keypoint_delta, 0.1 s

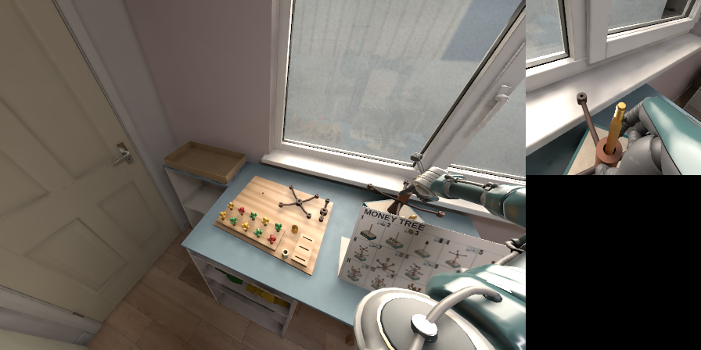R 606 535 514, -8 89 45, 99 3 14, 19, tips 15 21 124, 15 66 126, 6 45 63, -10 43 56, -22 42 51. Base. Head -30 40. Camera 1613, 0 64 76, 100 0 0

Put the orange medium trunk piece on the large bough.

R501469496495499500504500501t500498500i500501500m500500500r500500500l500500500 B500500500
